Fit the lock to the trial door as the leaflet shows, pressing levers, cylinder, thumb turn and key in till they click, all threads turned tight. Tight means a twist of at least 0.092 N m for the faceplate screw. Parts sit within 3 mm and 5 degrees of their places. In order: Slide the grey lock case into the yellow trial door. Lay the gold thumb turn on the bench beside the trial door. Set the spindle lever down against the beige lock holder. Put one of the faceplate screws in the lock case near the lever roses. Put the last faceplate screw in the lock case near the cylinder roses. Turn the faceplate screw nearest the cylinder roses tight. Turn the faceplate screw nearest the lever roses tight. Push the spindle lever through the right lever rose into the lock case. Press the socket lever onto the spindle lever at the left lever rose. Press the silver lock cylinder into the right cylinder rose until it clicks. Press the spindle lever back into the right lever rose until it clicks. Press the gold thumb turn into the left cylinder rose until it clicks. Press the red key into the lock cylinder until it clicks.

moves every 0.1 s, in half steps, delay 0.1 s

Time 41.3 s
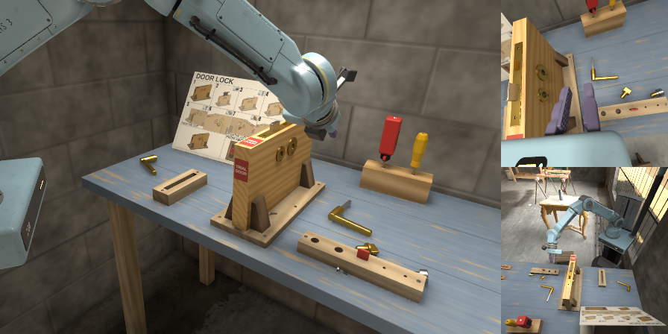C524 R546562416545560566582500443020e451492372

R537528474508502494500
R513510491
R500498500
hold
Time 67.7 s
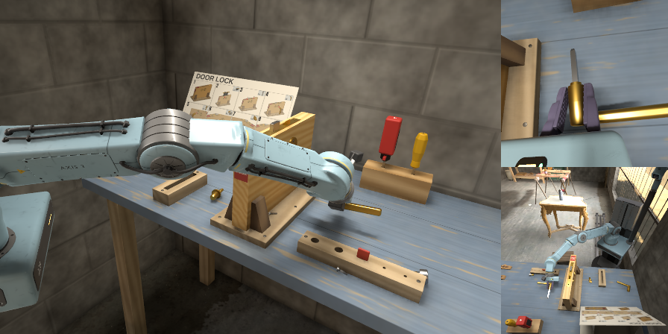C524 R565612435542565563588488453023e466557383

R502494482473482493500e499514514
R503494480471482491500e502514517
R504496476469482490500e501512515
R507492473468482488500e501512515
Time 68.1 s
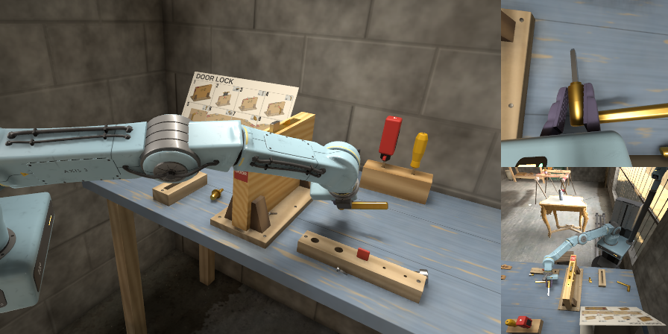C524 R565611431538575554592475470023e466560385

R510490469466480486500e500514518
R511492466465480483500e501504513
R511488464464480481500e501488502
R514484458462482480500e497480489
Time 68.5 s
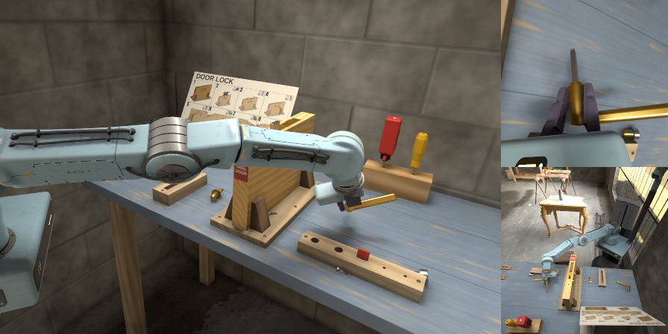C524 R567609424540583540591460492023e466562388

R517482455462482478500e497474481
R520480453464484477500e496468474
R520480453466486477500e496470472
R519476455470488478500e497472470
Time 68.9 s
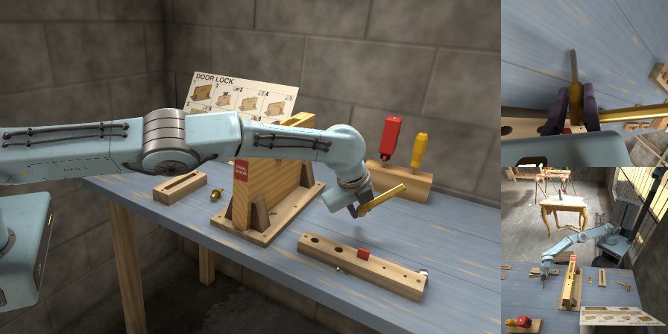C524 R571605414549584523583447516023e466557384

R519474455472490479500e496476468
R519474457476492480500e497480470
R518474459480494483500e496484474
R516474461483494486500e497488477
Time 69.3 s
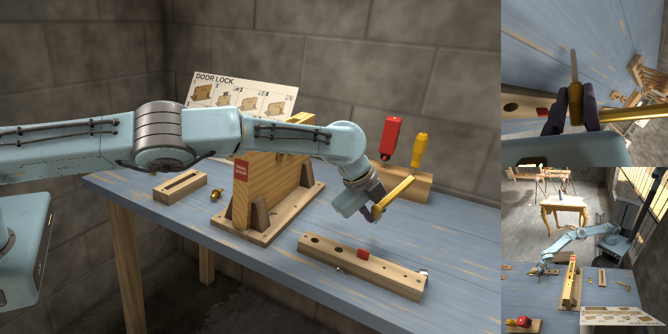C524 R575600403561578509572440535023e465551377

R515476463485496486500e497490477
R515476465487498486500e497492479
R512478468488498489500e498494481
R511478474490498491500e498496485
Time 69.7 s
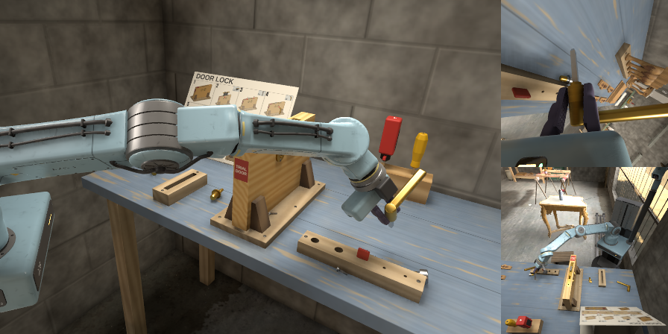C524 R578595396568574504566438542023e465550373

R509480473492500492500e499496485
R507484479493500494500e499500489
R506488485495500495500
R504492491
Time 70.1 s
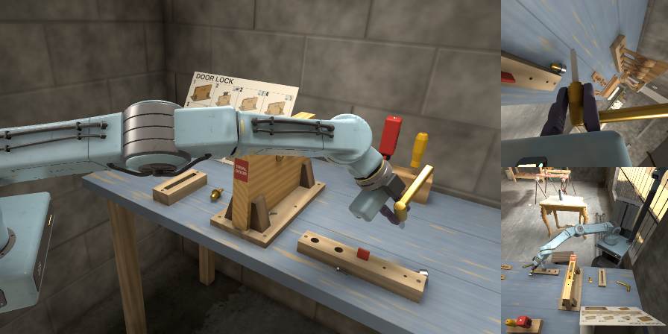C524 R580591391571570500562437546023e465549370

R501494494
hold
R500498500498500500500
R500500500
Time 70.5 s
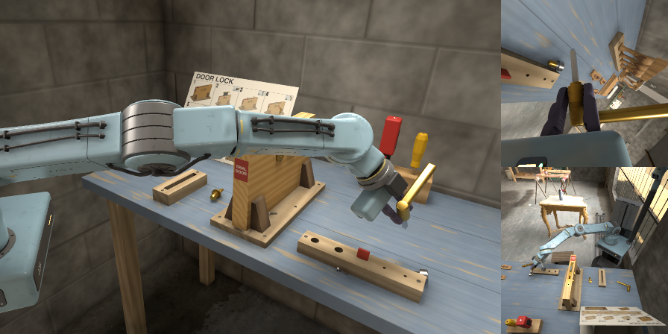C524 R580591390572570499562437547023e465549370

hold
R501500494497498497500
R509502480483494494500
R516504469472490489500
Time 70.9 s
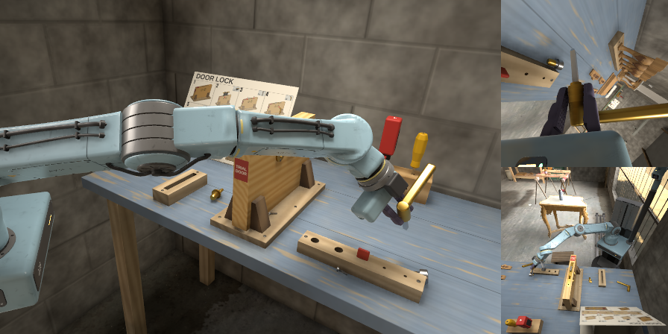C524 R581591388573568497559438552023e465549369

R518506467468488488500
R519508465468488488500
R519510465468486488500
R516512467468488486500
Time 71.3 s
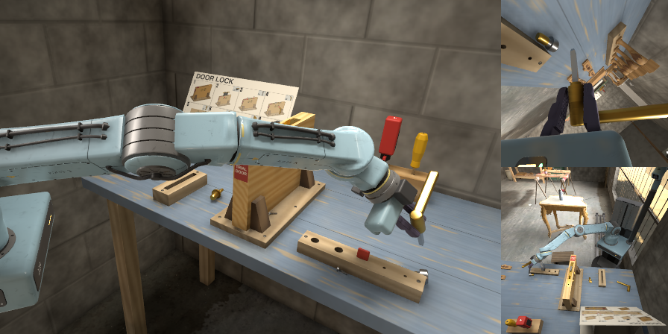C524 R585593381580559489548449571023e465551369

R514512468468488486500
R511510474474490489500
R506506485487494495500
R501500496
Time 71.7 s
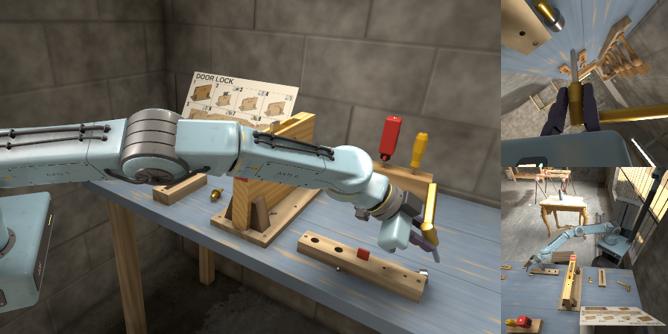C524 R588595376585551485539459583023e465553368

hold
hold
R507518498500502500500
R512536495
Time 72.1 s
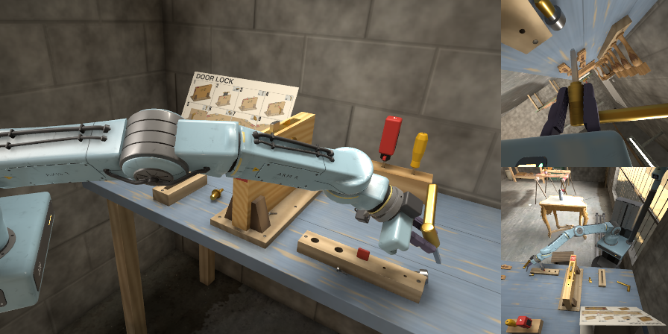C524 R588595376585551485539459583023e465552368

R511542497
R504532499
R500530500
R500528500
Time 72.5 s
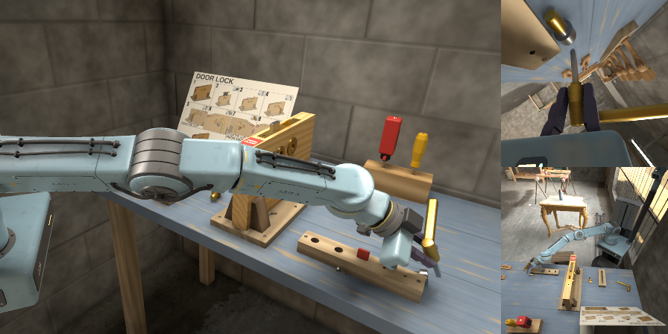C524 R589604375585551485539460583023e467561370

R495518505e498502493
R487506509e497480487
R484496508e495468486
R481498510
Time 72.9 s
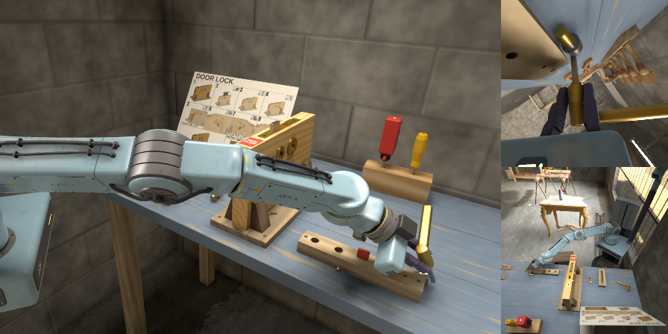C524 R588607376585551485539459583023e467561369

R482500514
R482500514
R481500518
R479500519
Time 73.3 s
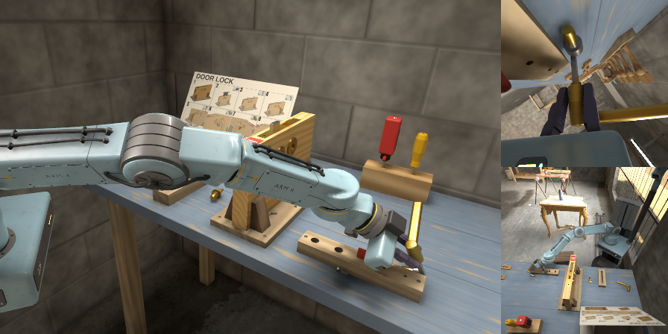C524 R583607380585551485539459583023e465553368

R480500522
R480500524
R480498524
R480498524
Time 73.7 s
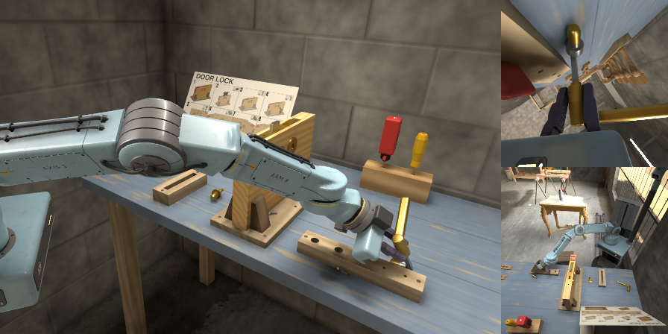C524 R579607384585551485539459583023e464547368

R480500522
R480500522
R480500524
R482500524
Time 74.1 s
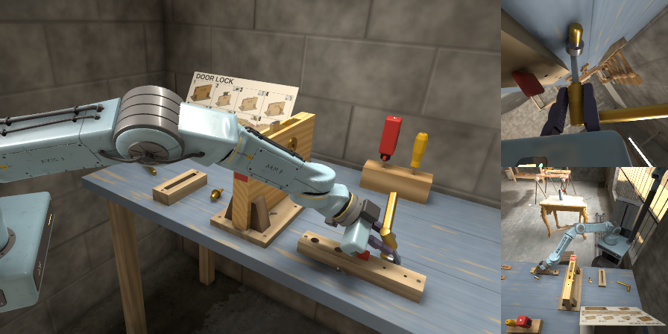C524 R575607389585551485539459582023e463544369

R482498522
R480500522
R480500522
R483496520
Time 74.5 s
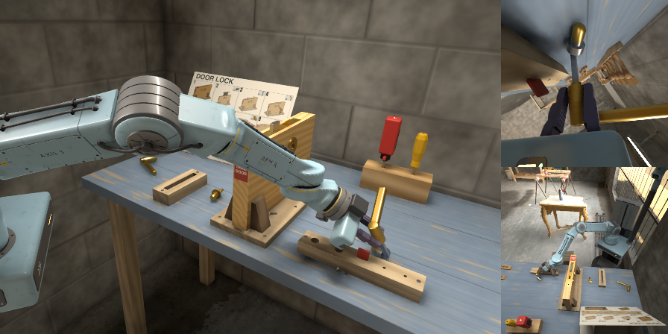C524 R571607394585551485539459583023e463541371

R492482506
R503468497
R506446491
R503434497
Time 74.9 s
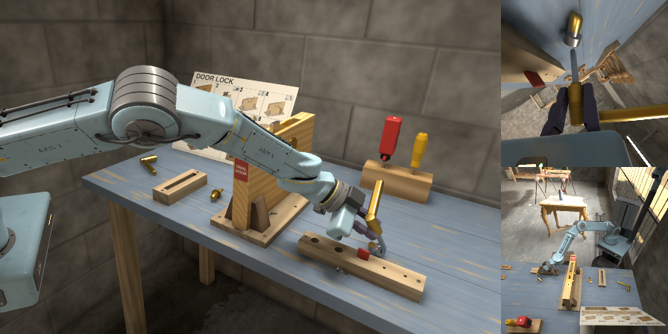C524 R570600395585551485539459582023e461536371

R500452498
hold
hold
hold
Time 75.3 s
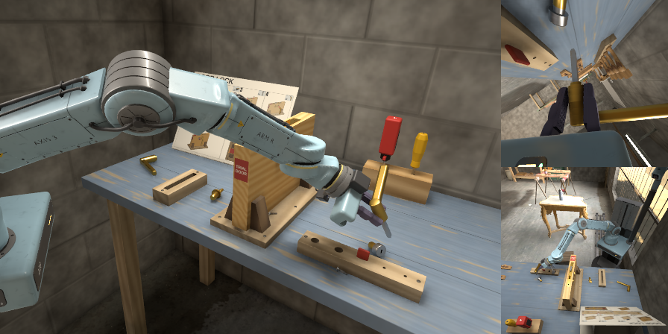C524 R571594394585551485539459582023e460533371

R496490516498486501500
R493480529494470501500
R492474533494464499500
R492478533494464499500
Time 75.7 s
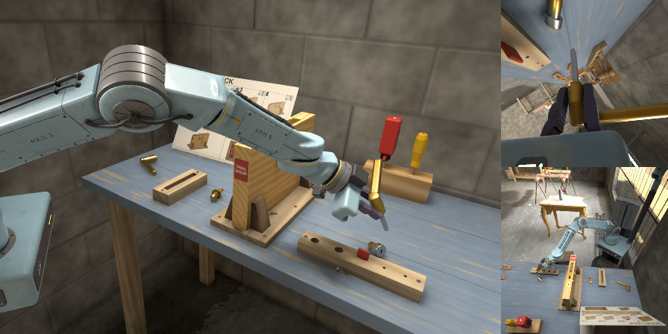C524 R570591399586551498524462589023e458530368

R492482533494464501500
R490480533494464499500
R490480531494464499500
R491482527492464498500
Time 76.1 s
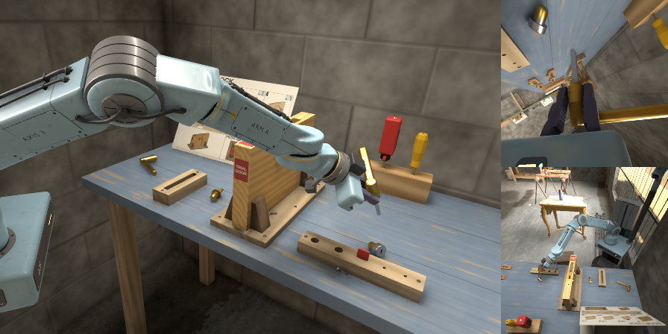C524 R568587406585551516502466594023e457528366

R491484529493464496500
R489484528495464497500
R488484524495464497500
R486484525495464495500
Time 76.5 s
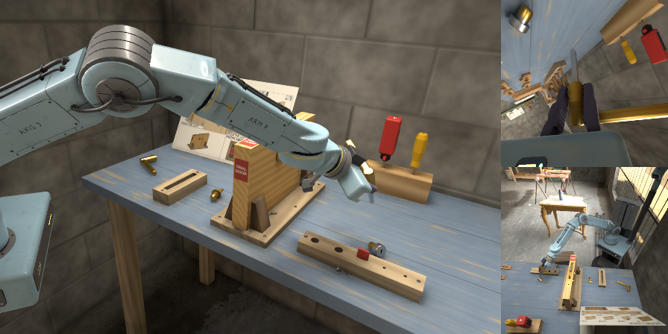C524 R566584412578550538473472592023e455523369

R487486521495464495500
R485488519495466495500
R483490520493466494500
R483492519493464494500
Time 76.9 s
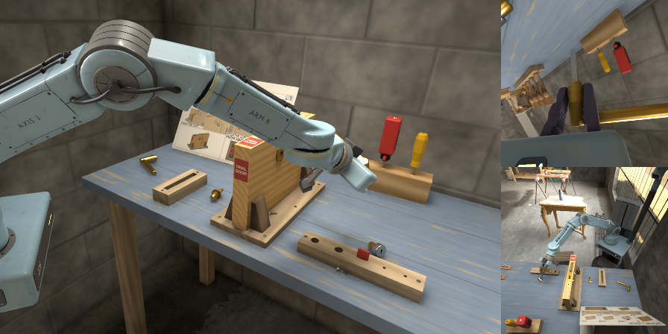C524 R563581417569549553451477584023e455523369

R481492518496464493500
R480494516496466493500
R478494513496466493500
R478496513496464493500
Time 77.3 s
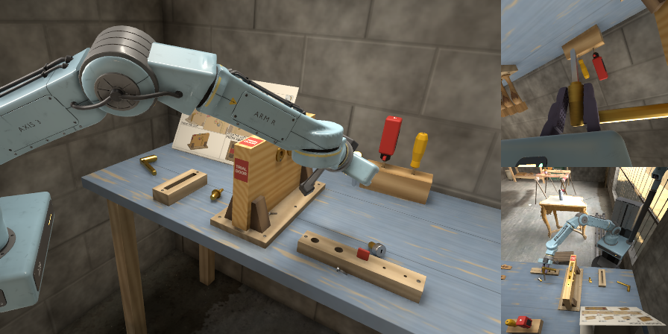C524 R558580420555549568429484569023e456525368

R477498511496464493500
R475498508496466491500
R474498506496466491500e508520485
R474502506496464491500e509526488
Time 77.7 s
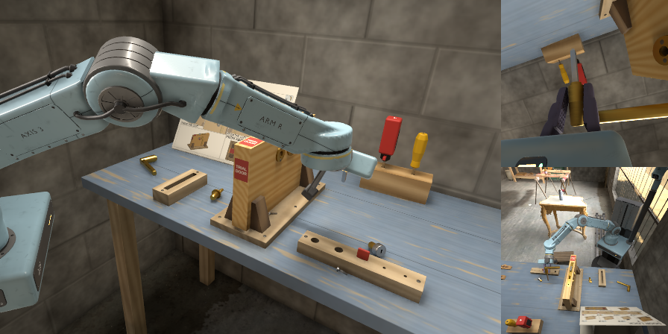C524 R552579423536549579411492545023e458529366

R474504506496464491500e510526492
R472504505496466491500
R471506501496466493500
R469508499496464491500
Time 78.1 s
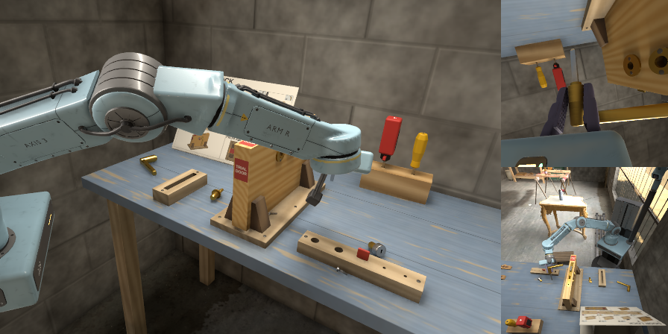C524 R546581424518550585402499521023e460534365

R469510499498464491500
R467510498498466491500
R468514496496466491500
R468514496496464491500
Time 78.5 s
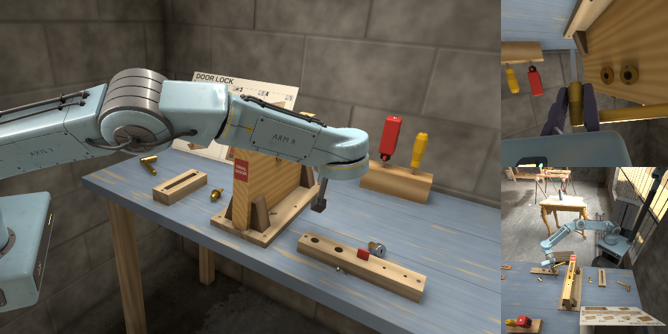C524 R539583423499551586400507494023e461539365

R468516494498464491500
R467518494498464491500
R465520493498464491500
R465522493496466491500
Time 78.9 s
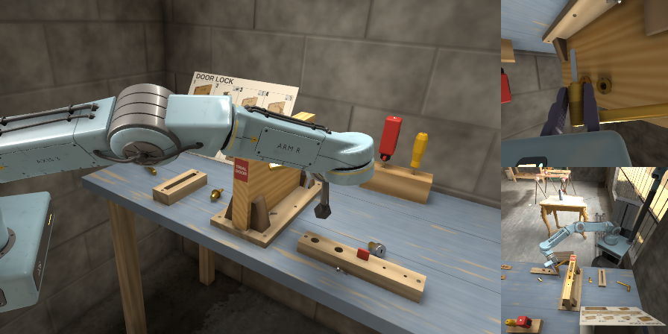C524 R532587422479554582406513468023e463544367

R465522491496466491500
R466524489498464491500
R467526490498464493500e507530506
R468526488498464493500
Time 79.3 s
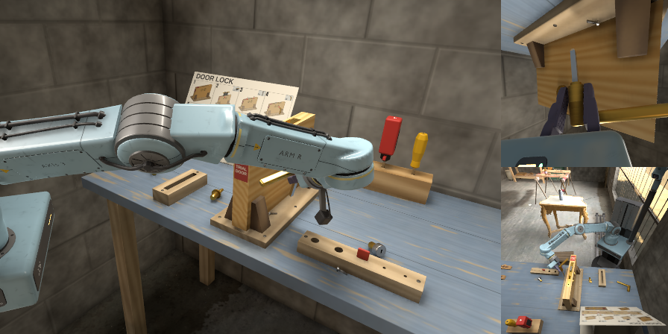C524 R525593420462558573419518444023e464549368

R466528488498464491500
R467528490498466493500
R479518493499480496500
hold
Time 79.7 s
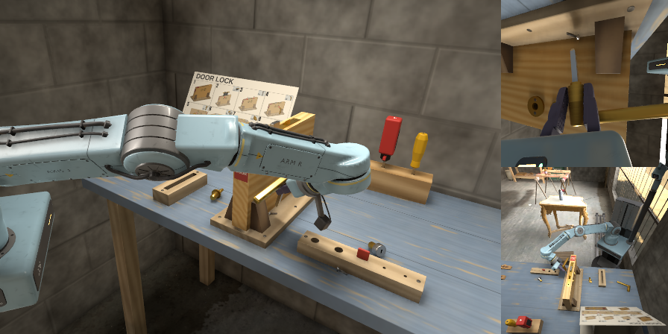C524 R519598418451561562434521428023e465551369

hold
hold
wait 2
R497506514498500501500
R492514525
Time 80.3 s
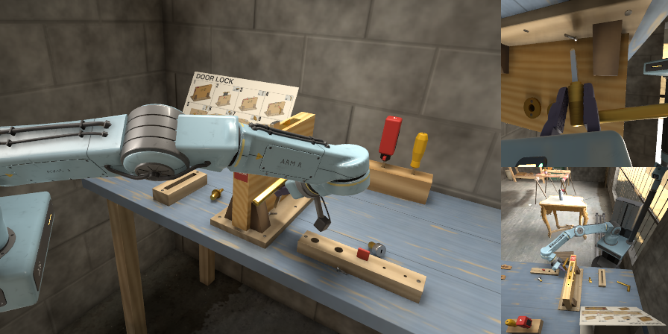C524 R519598418451561562435521427023e465551369

R491518529
R493516521
R497516514
R499514506
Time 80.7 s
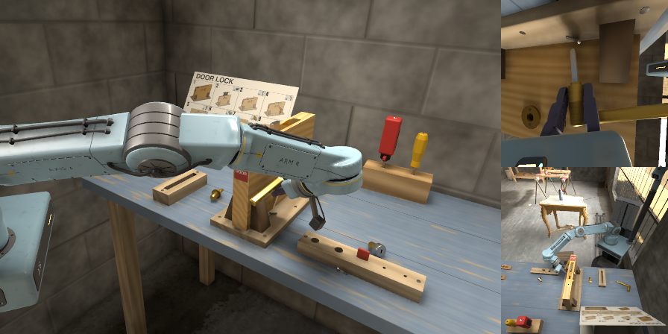C524 R517601423450561562435520427023e465551372

R500514500
R500514500
hold
hold
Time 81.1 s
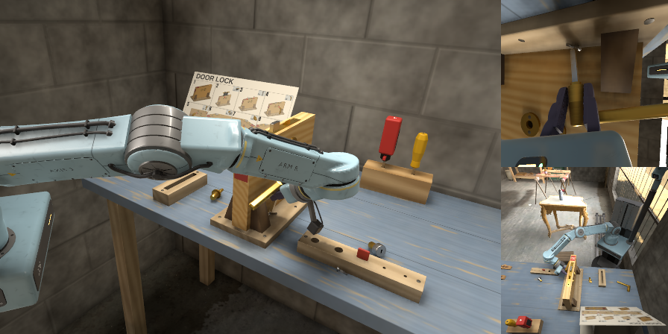C524 R517605424450561562434520427023e466553372

hold
hold
R499500494
R500500490
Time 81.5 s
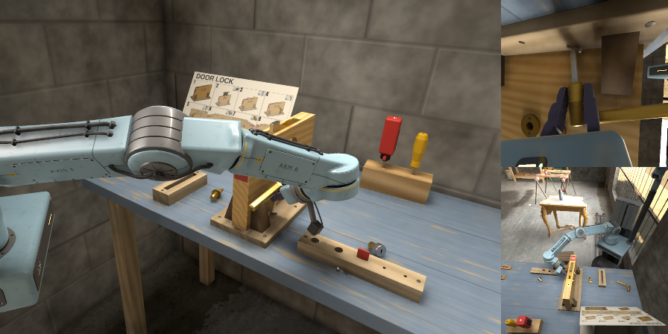C524 R517605423450561562435520427023e466553372

R501498488
R503498488
R503498488
R503500488
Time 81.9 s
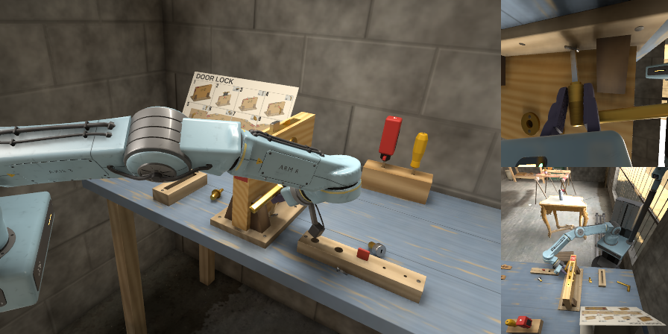C524 R517605421450561562435520427023e466553371

R505500489
R505500489
R504500491
R504498493
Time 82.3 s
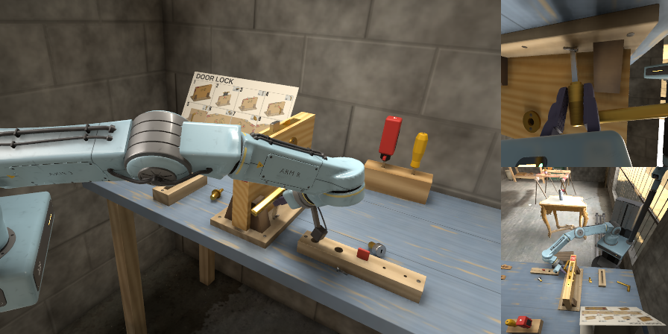C524 R518605419450561562435520427023e466554371

R503500497
hold
R500500500
hold
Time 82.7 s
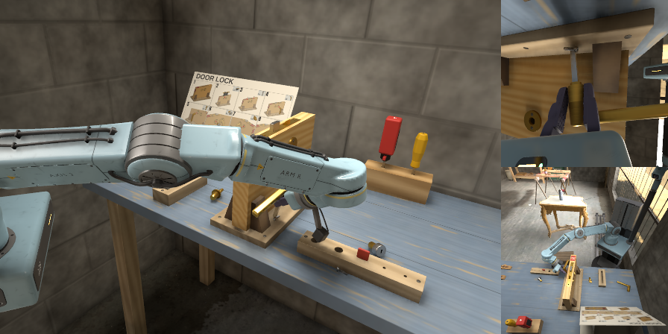C524 R519605418450561562435520427023e466555371

hold
R503498497
R506498493
R508500494
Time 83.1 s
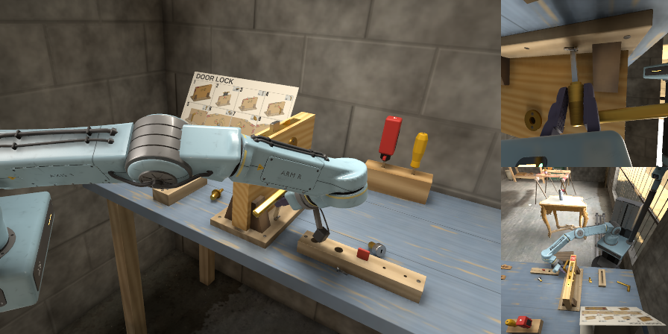C524 R519605417450561562435520427023e466556371

R507500496
R505500495
R505500497
hold
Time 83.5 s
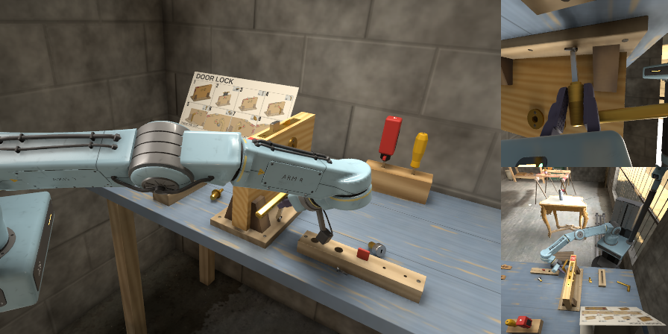C524 R521605416450561562434520427023e466558372

hold
R500498498
hold
hold
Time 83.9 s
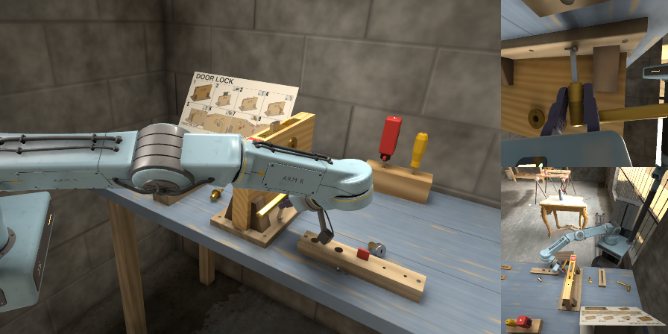C524 R521605416450561562434520427023e467560373

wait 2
R502498499
hold
R502500500
hold
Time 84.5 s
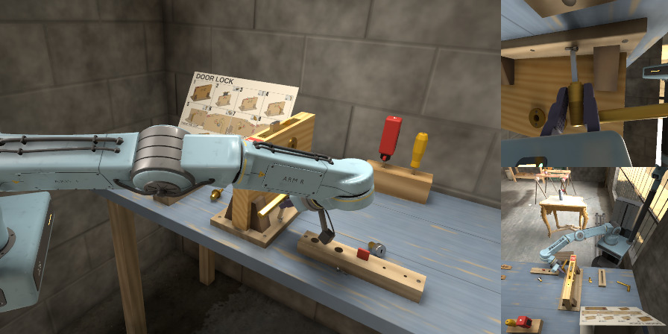C524 R521605416450561562435520427023e467561373

hold
R496496501
R492488498
R490464475
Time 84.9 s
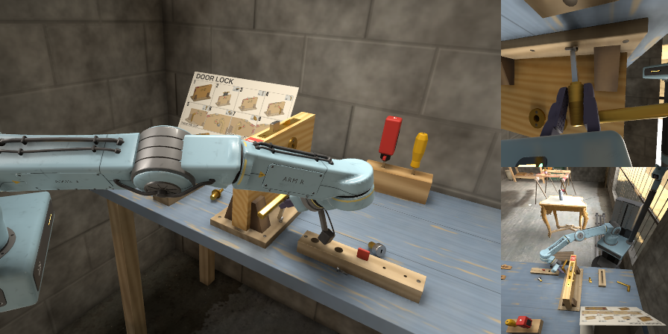C524 R521605417450561562435520427023e467560373

R484444447e487442445
R476448422500498500500e479440427
R465466409500494500500
R451478408500486498500
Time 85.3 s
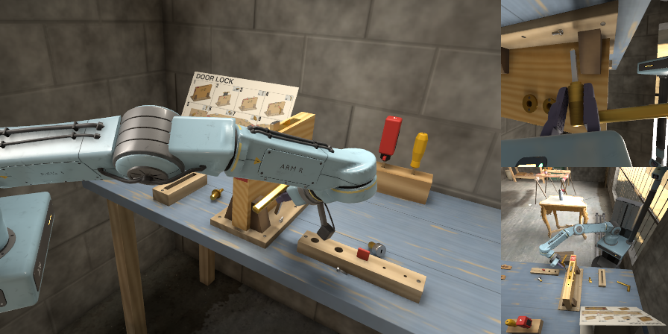C524 R517595404450561561435520427023e462546358

R435482412503478497500
R427484418503472495500e462444437
R423484421503468495500e459448441
R420484423503466495500e457448448
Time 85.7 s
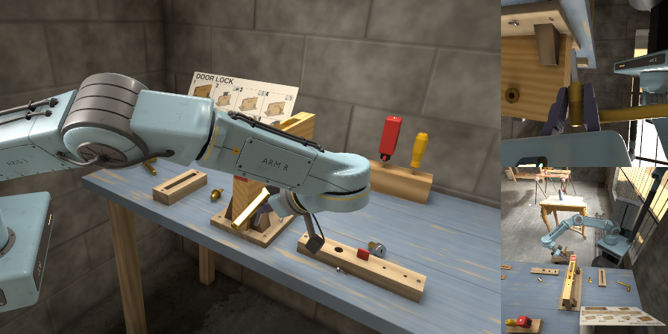C524 R503591385442562553449524417023e454533344

R420484423503466495500e456448454
R422484423503466495500e453452456
R427486427503468495500e456458460
R455492456503480497500
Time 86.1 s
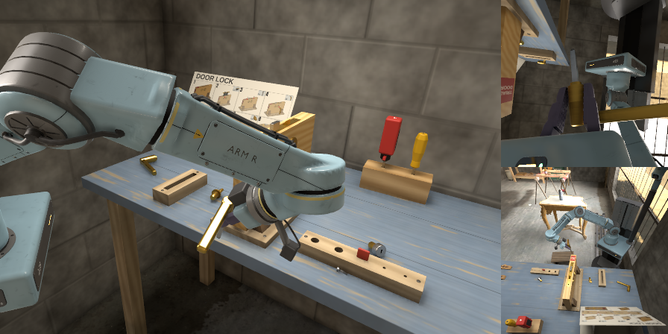C524 R486588369434564540472528408023e444522335

R485496484
R500500500
hold
R500500500500498500500
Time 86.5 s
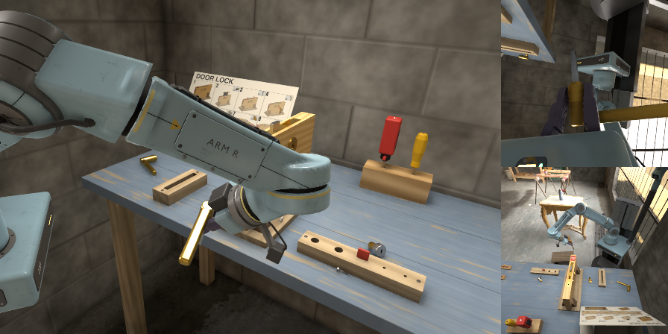C524 R482587365432564536478529407023e442521334

R500500502
R496502509500498500500
R491504518500494500500e502490517
R488504530498492500500e505482530
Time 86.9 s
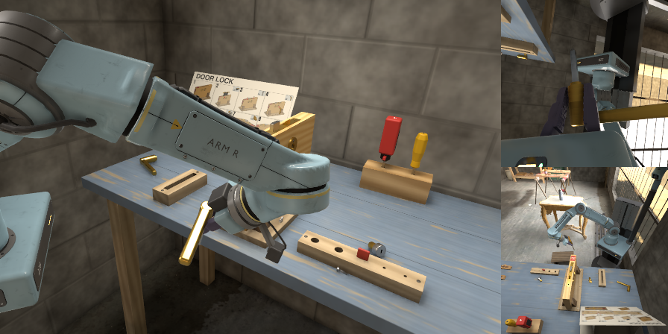C524 R482588366432564536479529407023e443521334

R485506537499490498500e503476538
R477508542500488498500e502472544
R474508545500486498500e502470550
R472508549500486498500e501468556
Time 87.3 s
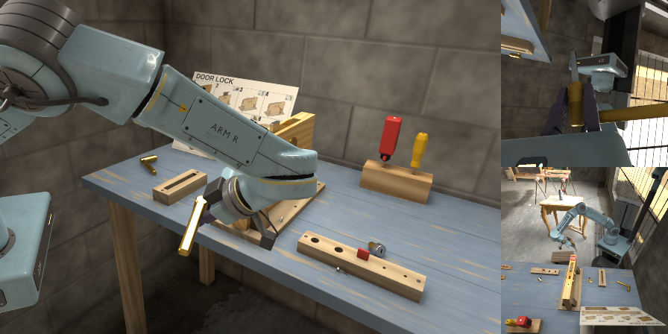C524 R478589374430565530487529405023e443516342

R465508549500486498500e497466561
R461508548500486498500e492464566
R457506547501486496500e489462569
R457504543501488496500e485462570
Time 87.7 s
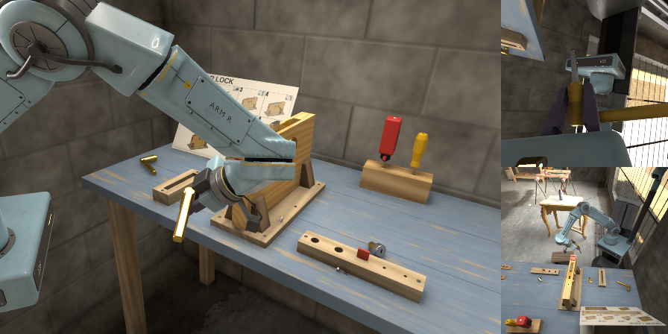C524 R470591386428566522499530405023e442507359

R456502538500488498500e481462569
R454500536500488498500e479466569
R453498534500488498500e475466568
R452496527501490496500e472468563
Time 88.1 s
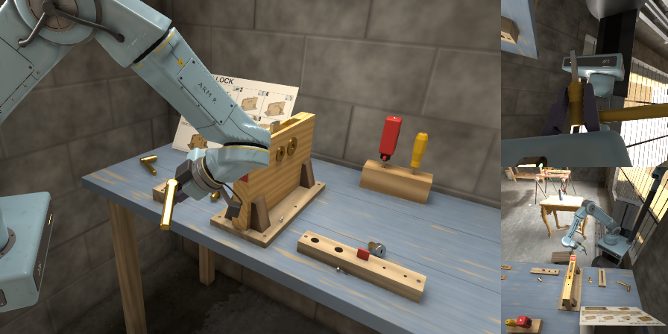C524 R460592394428567515508530405023e438499374

R455496524501492496500e469470558
R456494520500492498500e470474554
R459494517500492498500e469478550
R460494513500494498500e469480544
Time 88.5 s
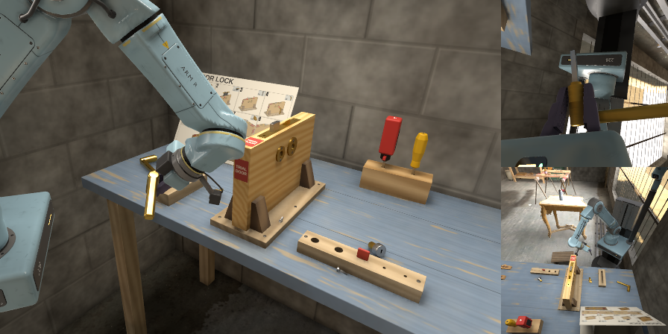C524 R451591399428569511515531406023e433495383

R462492511500494498500e470482540
R467492510e473482535
R471494507500496498500e476486529
R476494504500496498500e478488523
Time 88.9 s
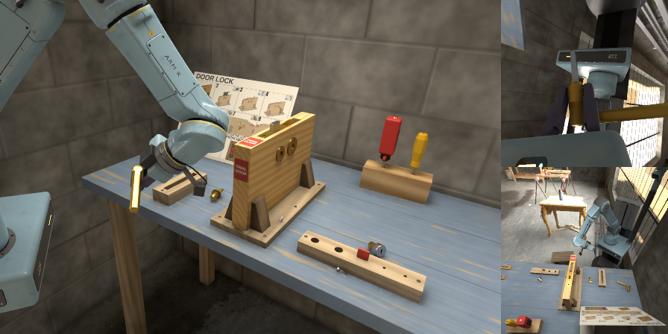C524 R442590402429570509519531407023e425490393

R478494505e481490518
R483496504500498500500e486494515
R487498501e489496510
R494498501500498500500e494498507
